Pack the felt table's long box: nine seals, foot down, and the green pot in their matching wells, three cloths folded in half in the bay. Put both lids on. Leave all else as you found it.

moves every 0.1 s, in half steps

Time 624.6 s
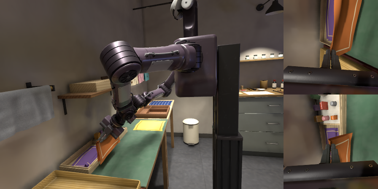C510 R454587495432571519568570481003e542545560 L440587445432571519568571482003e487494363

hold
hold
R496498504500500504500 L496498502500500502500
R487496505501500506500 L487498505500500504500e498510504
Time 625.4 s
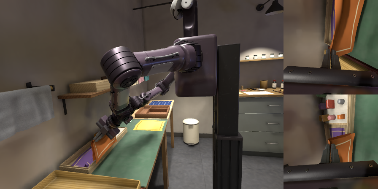C510 R446586497427565520563576482003e536541561 L432586447427566520563575482003e487498363

R450494515503500512500 L450494515505500513500
R450496515503500512500 L450494515503500512500
R452498515503498508500 L452498515501500510500
R452500515501498506500 L452500515501500506500
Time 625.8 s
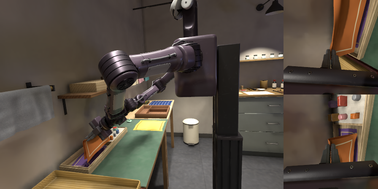C510 R435586500422559521557581485003e531537560 L421586450422559521557581484003e484500368

R452502515500500504500 L452500515502500504500
R452502513500500504500 L454502515502500504500e481504532
R454504513502500504500 L454504515
R454504515502500504500 L452502513502500504500
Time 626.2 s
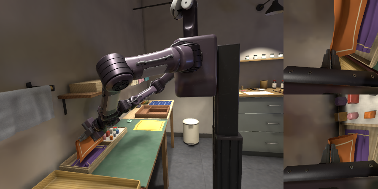C510 R424587503420556522554583485003e528537556 L410587453420556522554583485003e481501374

R454504515500500504500 L452504513
R454502513500500504500 L456504513502500504500
R458502514502500504500 L460502514
R465502510 L465502512
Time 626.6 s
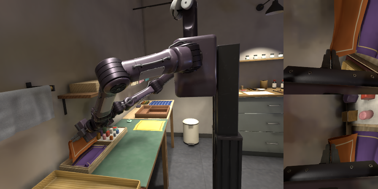C510 R413588506419554522552584486003e524537552 L399588456419554522552584486003e478504379

R471502509 L469502509500500502500e489506529
R475504509500500502500 L475502507e489504529
R481508508 L481506508
R485514506500500500500 L485516506
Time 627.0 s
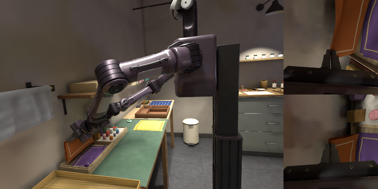C510 R407590508418554522552584486003e522536548 L393589458419554522552584486003e476505384

R489520505500500498500 L490522503500500498500
R494524503498500498500 L494524503
R500526502498500496500 L500524500498500496500
R506526501498500496500 L506524501496500496500
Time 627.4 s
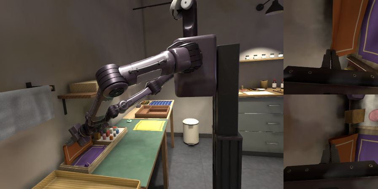C510 R404595508420556522554583485003e521537545 L391595458420556522554583486003e476508387

R514524498499500494500 L514522499497500494500
R523522496497500490500 L521522496497500490500
R525518495497500490500 L523520494497500490500
R524518497497500490500 L525518493497500490500
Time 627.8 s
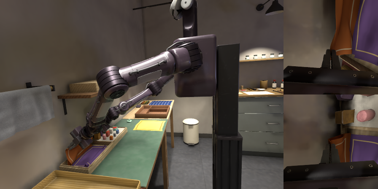C510 R408600507424561521559579484003e522539544 L394600457424561521559579484003e476509388

R524520497497500490500 L525518495497500490500
R525520495497500490500 L523518494497500490500
R525520495497500490500 L525520495497500490500
R525520495497500490500 L525520495497500490500
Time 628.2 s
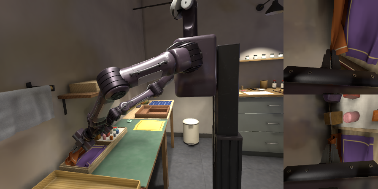C510 R413605506429567520565574482003e524541544 L399605456429567520565574482003e477510387

R525518495497500490500 L525520495497500490500e497502510
R523518494497500490500 L525518495497500490500
R524520497497500490500 L524518497497500490500
R525520495495500487500 L525520495495500487500
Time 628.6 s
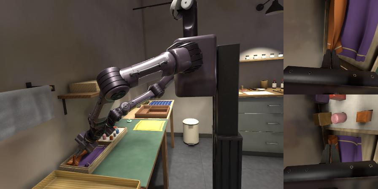C510 R418610505434573518571568481003e526544544 L404610455434573518571568481003e477510387

R527520495496500485500 L525520495496500485500
R527520495496500485500 L527518495496500485500
R525518495496500485500 L527518495496500485500
R525520495496500483500 L525518495496500483500
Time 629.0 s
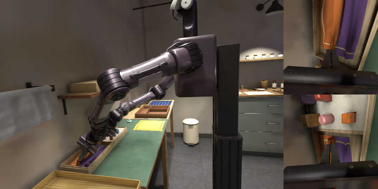C510 R423614503443581515578559478003e528546542 L409614453443581516578559479002e477511387

R525520495496500483500 L525520495496500483500
R525518495496500483500 L525520495494500483500
R527518495496500483500 L525518493494500483500
R525518495496500483500 L525516495496500483500
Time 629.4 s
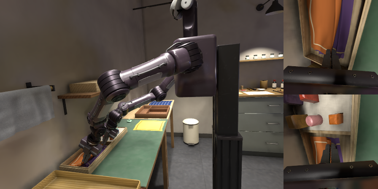C510 R428619502453588513584548477003e528548538 L414619452454588513585548477002e476512389

R523514496496500485500 L523514496498500486500
R519510496497500490500 L518510498497500490500
R510504497499500494500 L510504497
R504500500
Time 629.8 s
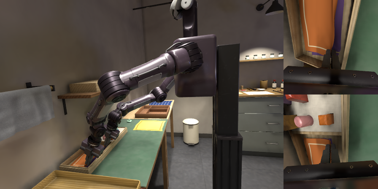C510 R431622501461591511588541476003e528549536 L417622451461591511588541476002e476513391

hold
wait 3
R502496502
R502496504
hold
